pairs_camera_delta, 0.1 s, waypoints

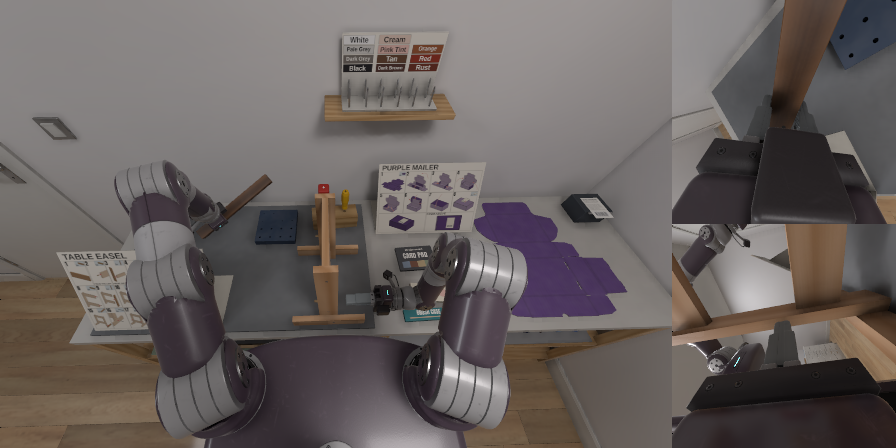R 42 229 779, -100 3 -2, 0 60 80, 0. L -419 -16 919, -21 14 97, 64 77 3, 35. Base. Head -1 53. Camera 925, 0 -60 -80

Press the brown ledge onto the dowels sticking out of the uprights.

R: position x=+0 y=+0 z=+0 rotation rx=-0.4 ry=+0.5 rz=+0.3 | L: position x=+6 y=-7 z=-3 rotation rx=+2.2 ry=+0.0 rz=-1.3 grip=-34 | base forward=+0 left=+0 turn_left=+0.0 | head pan=+0.5 tilt=-0.1
